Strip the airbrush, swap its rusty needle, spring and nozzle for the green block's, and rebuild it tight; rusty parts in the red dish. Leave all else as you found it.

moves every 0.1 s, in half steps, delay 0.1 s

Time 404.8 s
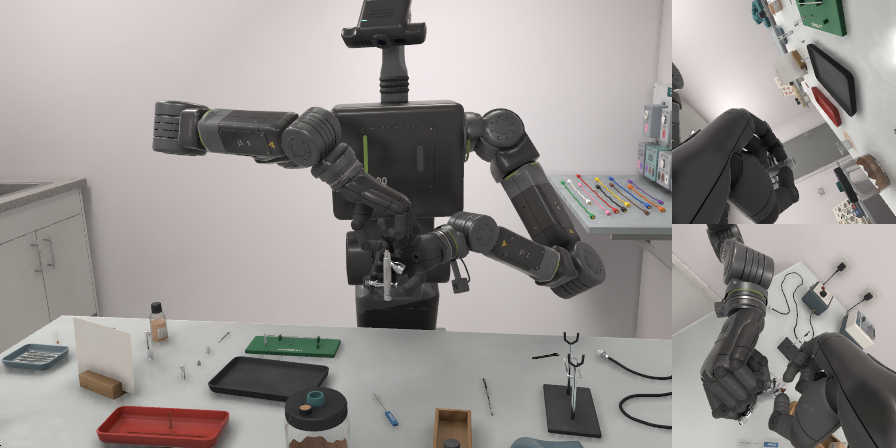C514 R517573482504600499600496491005t517532606i518562608m506544573r490540565l478540558e428521526 L515589480463524410593500462000t518465606i519445608m507455563r490457556l478458551e616605548

R501496502499568498500
R501496502499566498500
R501498502499564498500
R500498504500560500500e534446511
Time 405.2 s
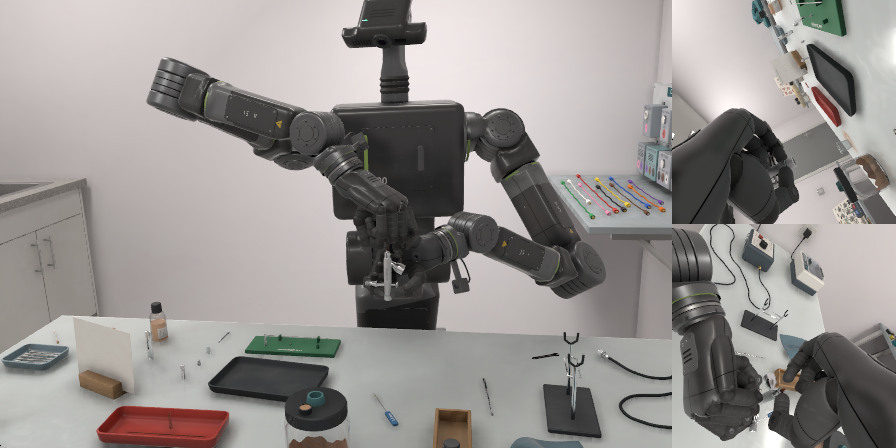C514 R516572481503600496582495443005t517532606i518562608m506543574r490540566l479539559e428504533 L515589480463524410593500462000t518465606i519445608m507455563r490457556l478458551e616605548

R499498503500560500500e522486495
R500498500500574500500e515520474
R500498500497592499500e536520462
R500496500497604499500
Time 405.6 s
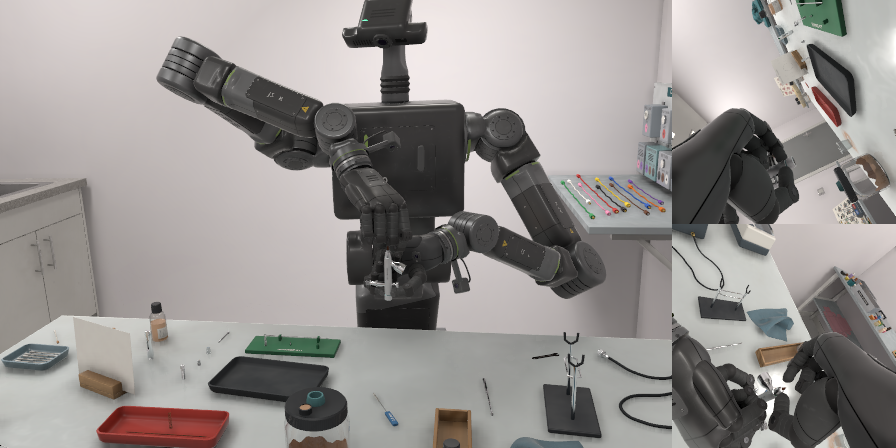C514 R516572482501600495548495412005t517532606i518562608m506543574r490540566l479539559e433499532 L515589481463524410593500462000t518465606i519445608m507455563r490457556l478458551e616605548

R502498504497610499500
R502496505498602501500e603472472
R502498505498580501500
R500496504498554501500
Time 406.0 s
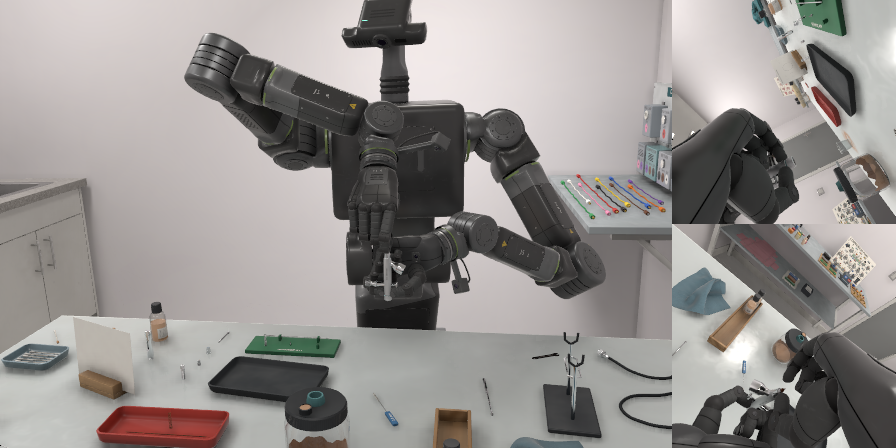C514 R516572482498600493477493403005t517532606i518562608m506543574r490540566l479539559e450497525 L515589480463524410593500462000t518465606i519445608m507455563r490457556l478458551e616605548

R497500503500526500500
hold
hold
hold
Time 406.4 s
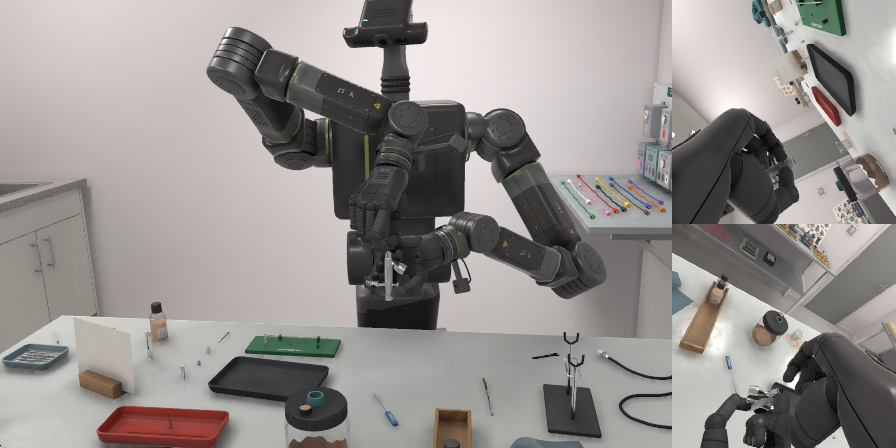C514 R516572482496600493454492412005t517532606i518562608m506543574r490540566l479539559e457496523 L515589480463524410593500462000t518465606i519445608m507455563r490457556l478458551e616605548

R501496502501498502500t500502500i500497500
R503496501t500505500i500495500
Ri501495500
Ri501494499
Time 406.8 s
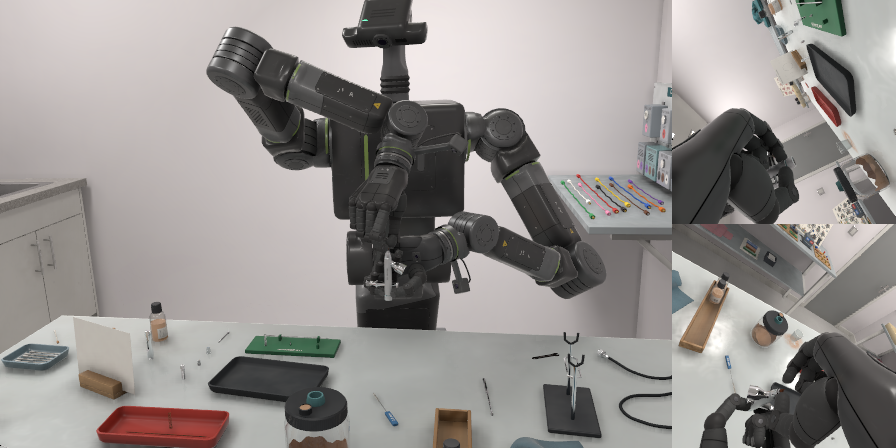C514 R516572482495600494455492411002t517534606i518560608m506543574r490540566l479539559e458496523 L515589480463524410593500462000t518465606i519445608m507455563r490457556l478458551e616605548

R499498503500498500500i501495499
R499498503500496500500i500495500
R499496503500494500500t500501500i500496500
R499496503500490500500t500502500
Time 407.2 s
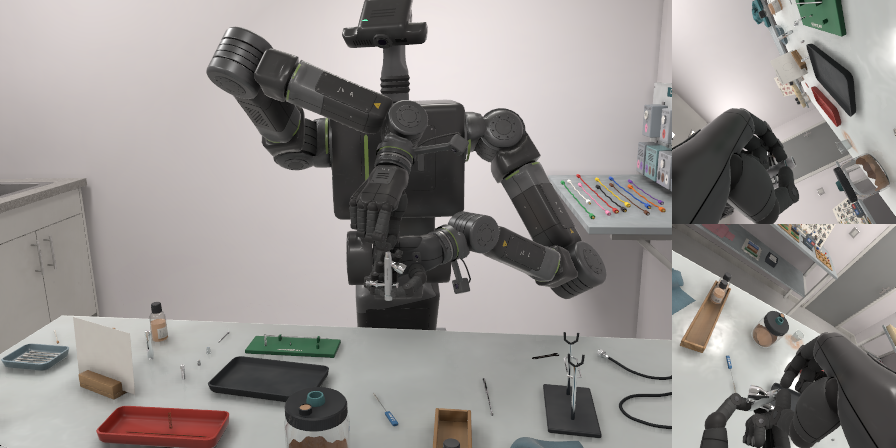C514 R516572482495600494456492410000t517537606i519554608m506543574r490540566l479539559e457496523 L515589480463524410593500462000t518465606i519445608m507455563r490457556l478458551e616605548

R499498503500478500500t500504500
R498498501500466500500t500504500
R498498501502450499500t500501499i500498499e449504514
R498498501502436499500t501501498i501496497m500500497r500501498l500500498
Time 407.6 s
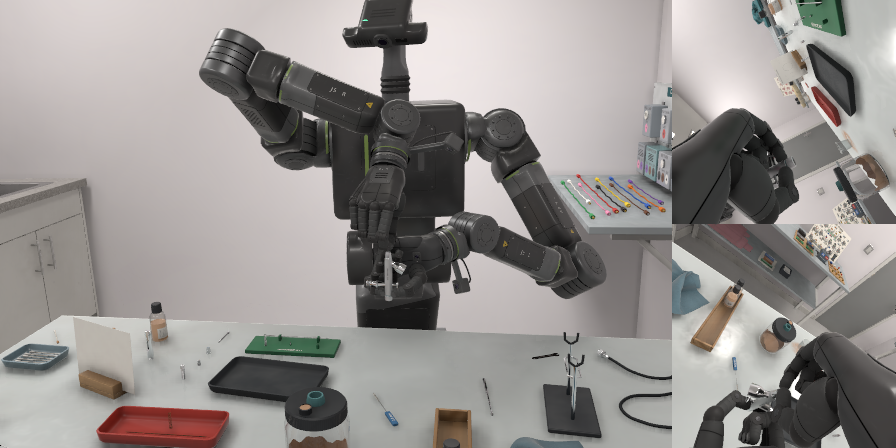C514 R516572482496600493470493405000t517539607i519553608m506543574r490540566l479539559e453497524 L515589480463524410593500462000t518465606i519445608m507455563r490457556l478458551e616605548

R499498503500428500500t501502498i501495497r500500497
R501500502500428500500i501496498m500500497l500500497
R500498500500428500500t500503499m500500497r500500497e435526522
R501498502501428502500
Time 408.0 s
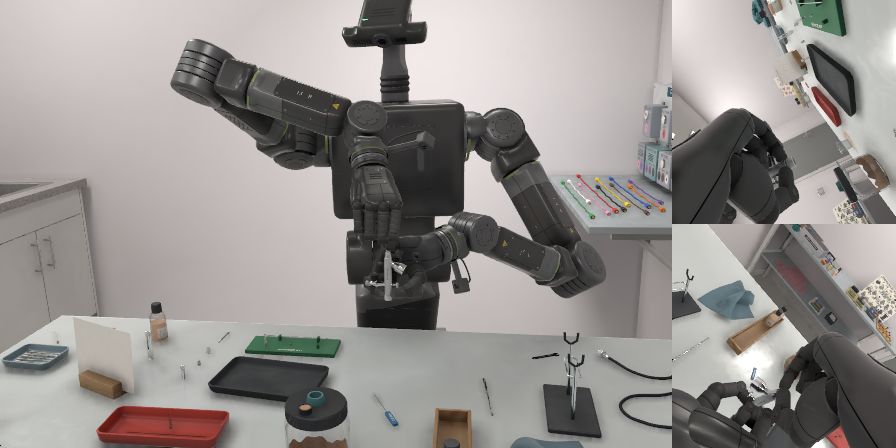C514 R516572482499600493518494402000t518538606i519552608m506543571r491540563l479539557e438501528 L515589480463524410593500462000t518465606i519445608m507455563r490457556l478458551e616605548

R501498502503426501500m500500497l500501498
R503498501503428501500r499501498
R503498501500428500500
R503498501500430500500
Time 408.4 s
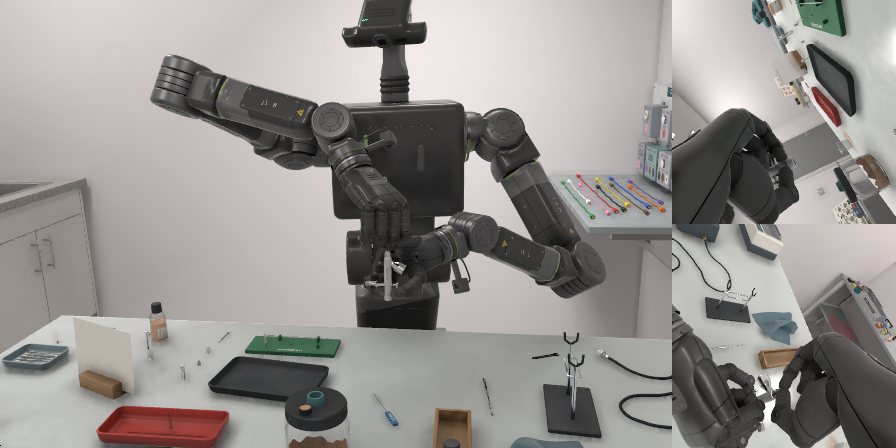C514 R516572482501600495565496424000t518538606i519551608m506544568r490541561l479540555e429506531 L515589480463524410593500462000t518465606i519445608m507455563r490457556l478458551e616605548

R501498502500430500500e480572485
R501500502500428500500
R502500504500426500500
R503498503501424502500
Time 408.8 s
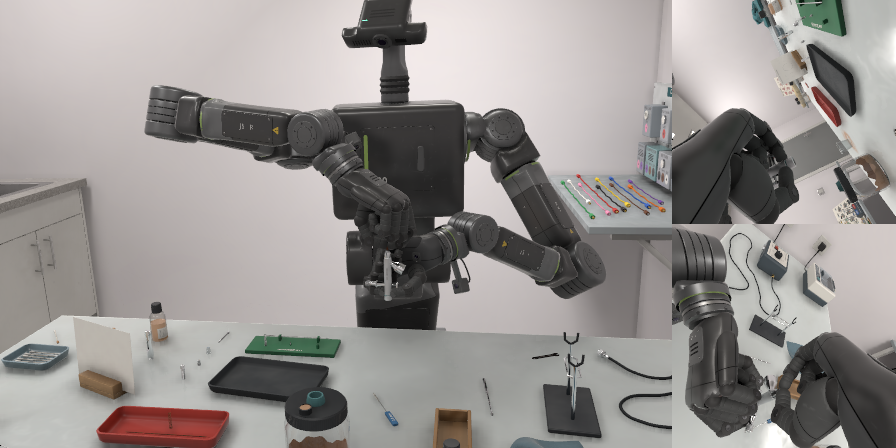C514 R517572482503600497593496464000t518538607i519551608m506544567r490541560l478540555e425519528 L515589480463524410593500462000t518465606i519445608m507455563r490457556l478458551e616605548

R503498503501424502500
R503498503503426501500e545530464
R502498505502426499500
R502498505500426500500
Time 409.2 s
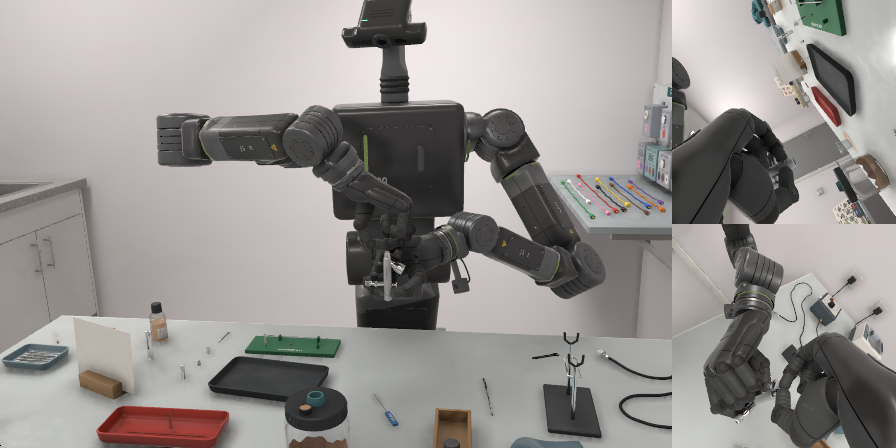C514 R517572482504600500599496516000t518538607i519551608m506544567r490541560l478540555e431529522 L515589480463524410593500462000t518465606i519445608m507455563r490457556l478458551e616605548

R502500504500426500500e566512466
R502500504501426502500
R502498504501426502500
R500500504501426502500e577492477
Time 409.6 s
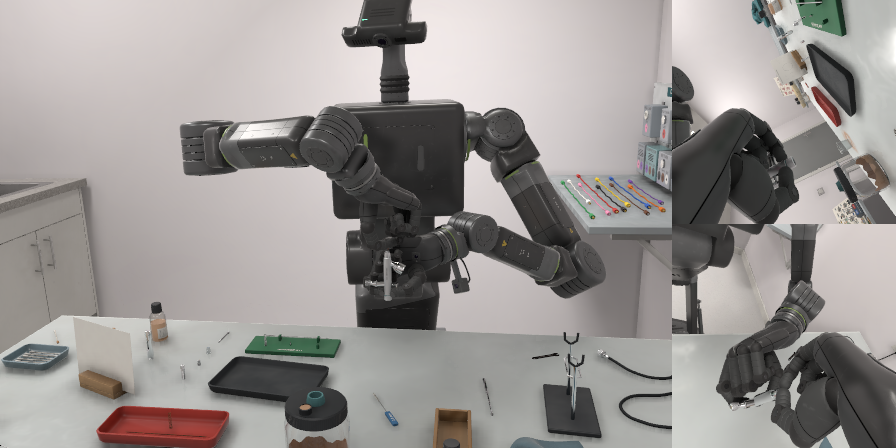C514 R517572482504600503577495564000t518538607i519551608m506544567r490541560l478540555e444531515 L515589480463524410593500462000t518465606i519445608m507455563r490457556l478458551e616605548

R500498504501428502500
R500498504499430503500
R500498504499438503500e565494489
R499498503501452502500
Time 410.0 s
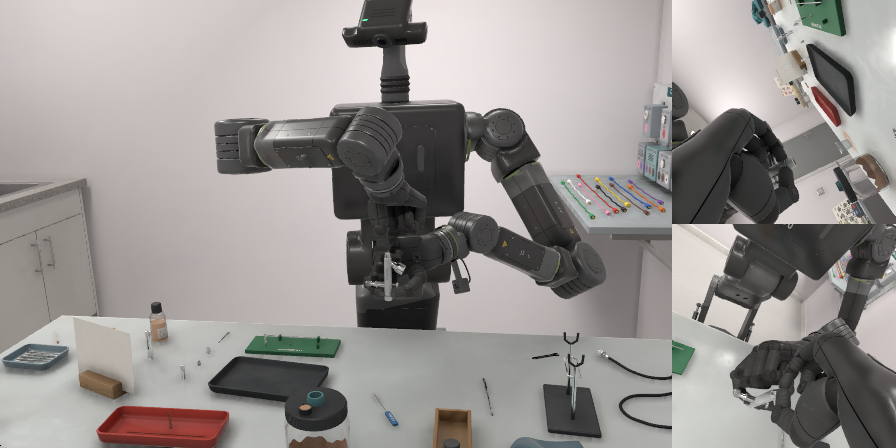C514 R517572483501600505535495594000t518538607i519551608m506544567r490541560l478540555e460531510 L515589480463524410593500462000t518465606i519445608m507455563r490457556l478458551e616605548

R499498503500472500500e526488499
hold
hold
hold
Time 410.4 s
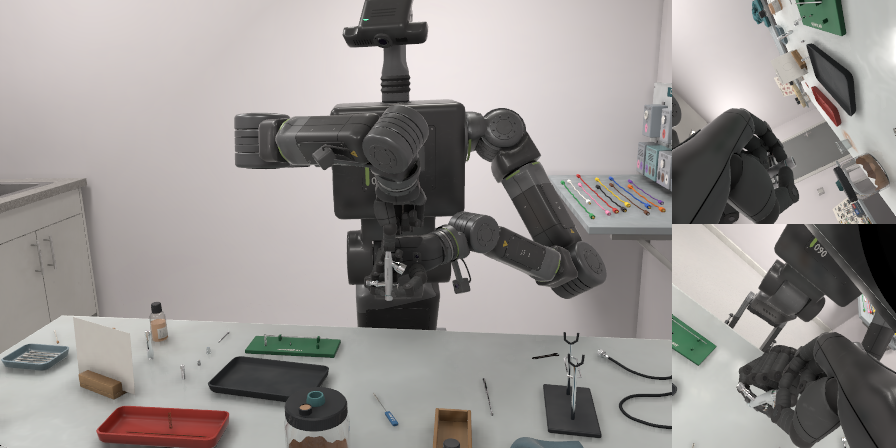C514 R517572483500600505512496599000t518538607i519551608m506544567r490541560l478540555e466529510 L515589480463524410593500462000t518465606i519445608m507455563r490457556l478458551e616605548

R499498503500502500500t500502499i500498499
R499498503500506500500t500501500i500499500
R499498503500518500500t500499500i500501500
R499498503500534500500t500498500i500502500
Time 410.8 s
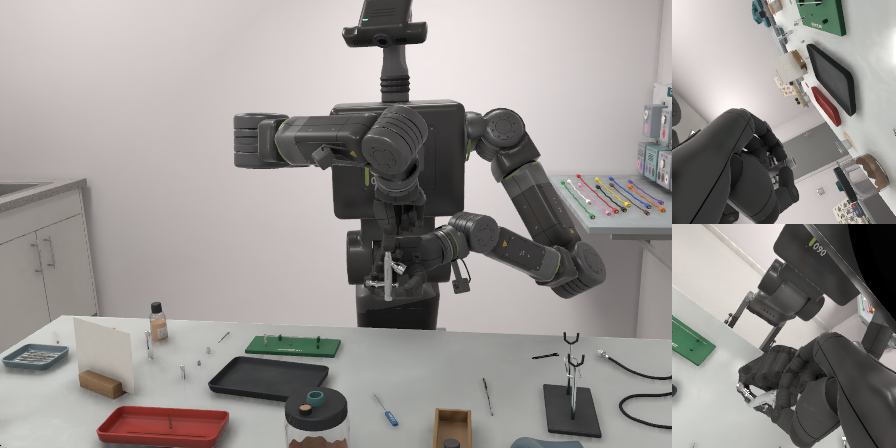C514 R517572483500600505514495599000t518538607i519551608m506544567r490541560l478540555e466529510 L515589480463524410593500462000t518465606i519445608m507455563r490457556l478458551e616605548

R498498501499558498500t500497500i500503500
R498498501497578499500t500496500i500503500e421500515
R497498499497596499500t500493501i499509500m500500502r500500502l500500502
R497498499497606499500t500496500m500500504r500499504l501499503e394492536
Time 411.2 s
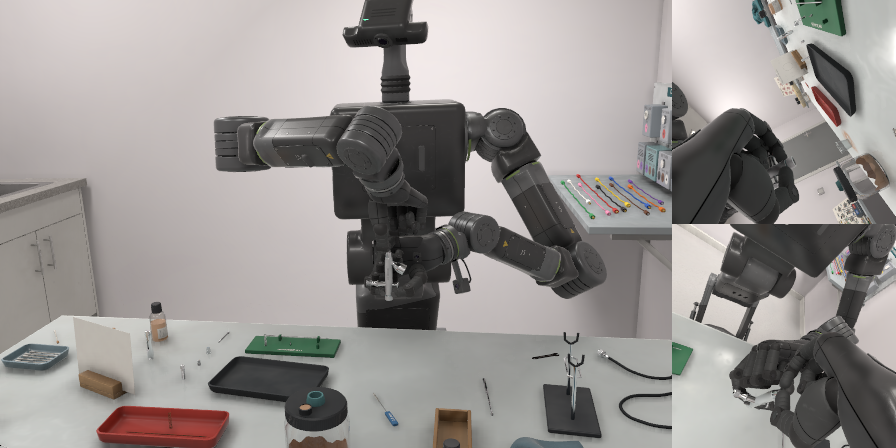C514 R518572482501600504550496587000t517535607i519554608m506544567r490541560l478540555e455529512 L515589480463524410593500462000t518465606i519445608m507455563r490457556l478458551e616605548

R498496501498612496500t500499500m500500505r500499505l501499504e390480549
R498496501497612497500m500500504r500499503
R498496501497608497500m500500503r500500502l500500502
R501496502497602497500e443450549
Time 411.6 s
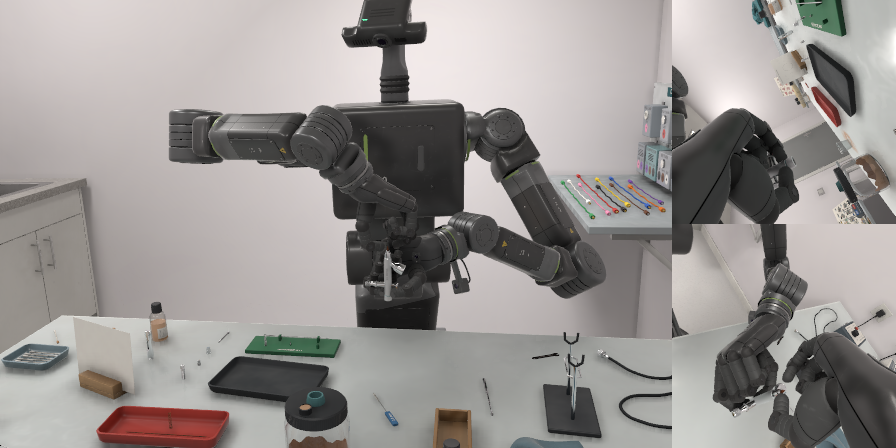C514 R517572482503600501596497528005t517532607i518562608m506543572r490540565l479539558e434526520 L515589480463524410593500462000t518465606i519445608m507455563r490457556l478458551e616605548

R501496502498588496500r500500501e471426543
R501496502498578496500
R501496502497570499500e510412533
R501498502497566499500
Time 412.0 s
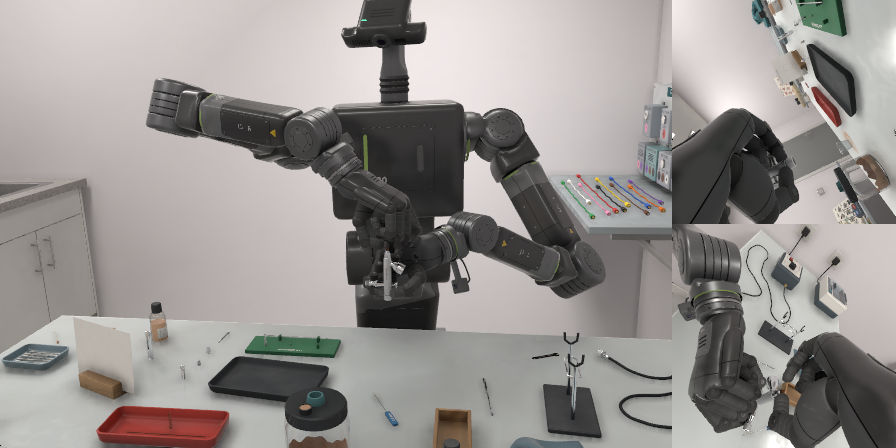C514 R517572482504600497593496464005t517532607i518562608m506543574r490540566l478539559e426512530 L515589480463524410593500462000t518465606i519445608m507455563r490457556l478458551e616605548

R499498503499564498500
R500498504500564500500e530452509
R501498502500566500500e520490491
R500498500499576498500e518524472
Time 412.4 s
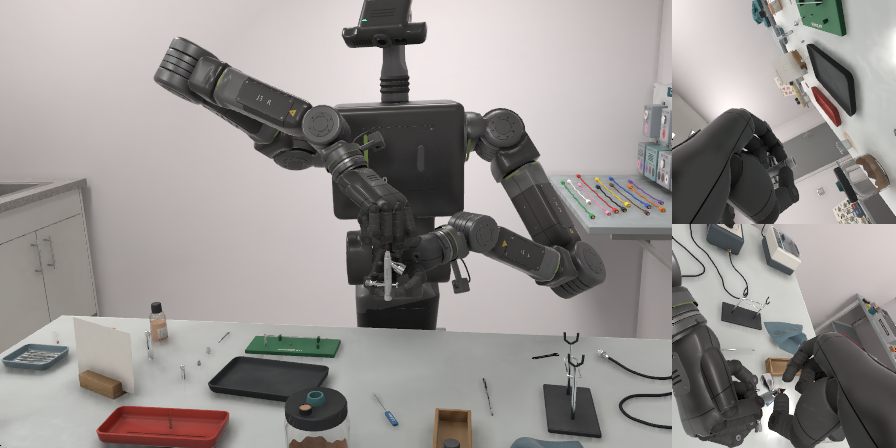C514 R516572482502600495567495426005t517532607i518562608m506543574r490540566l478539559e432498534 L515589480463524410593500462000t518465606i519445608m507455563r490457556l478458551e616605548

R498498501497590499500e538518463
R499496503497604499500
R501496502497608499500e604472467
R503496503497598499500
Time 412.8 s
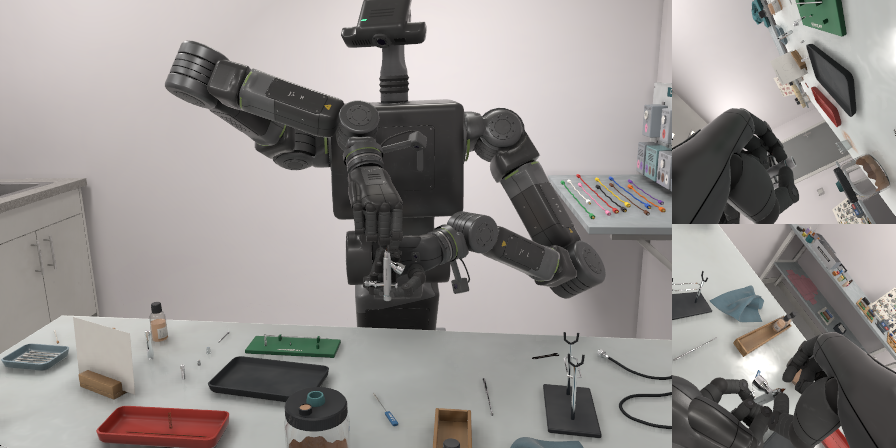C514 R516572482499600494512494401005t517532607i518562608m506543574r490540566l478539559e440500527 L514589480463524410593500462000t518465606i519445608m507455563r490457556l478458551e616605548

R502496504498580501500
R500498504500552500500
hold
hold
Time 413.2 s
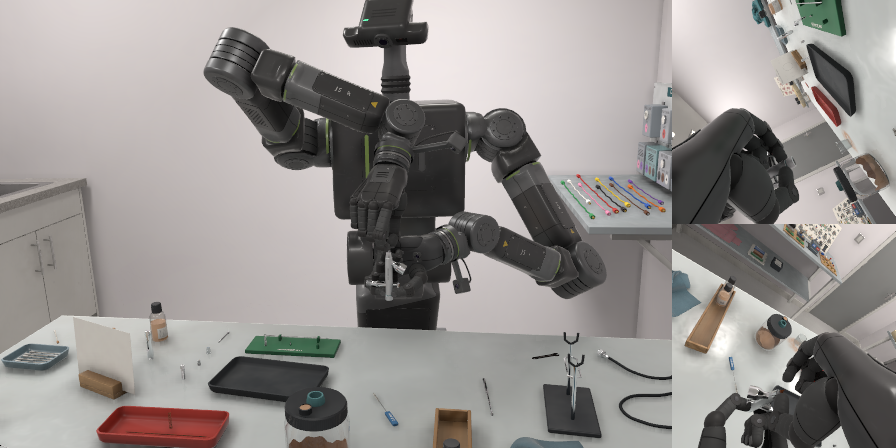C514 R516572482496600494457492410005t517532607i518562608m506543574r490540566l478539559e456496523 L515589480463524410593500462000t518465606i519445608m507455563r490457556l478458551e616605548

hold
hold
R501498502501502502500t500503500i500496500
Rt500505500i500494500
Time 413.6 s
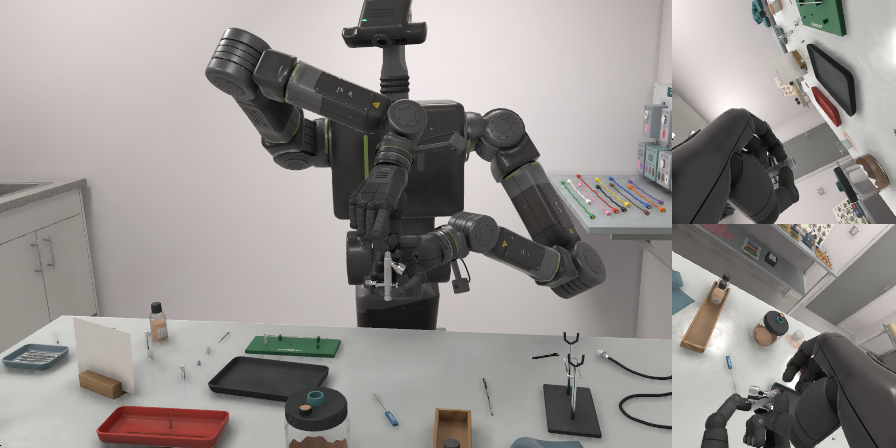C514 R516572482496600494455493411005t517532607i518562608m506543574r490540566l478539559e457497523 L515589480463524410593500462000t518465606i519445608m507455563r490457556l478458551e616605548

hold
Ri501494500
R499498503500498500500i501494499
R499498503500496500500
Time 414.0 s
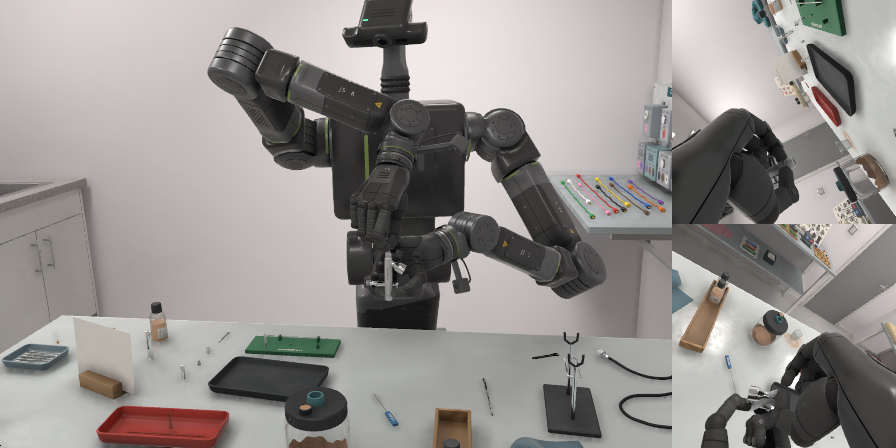C514 R516572482495600494454493411000t517537607i519556608m507543574r490540566l478539559e458497523 L515589480463524410593500462000t518465606i519445608m507455563r490457556l478458551e616605548

R499498503500492500500t500502499
R499498503500488500500t500504500
R499498503500478500500
R499498503500466500500t500500499i500498499e469500509
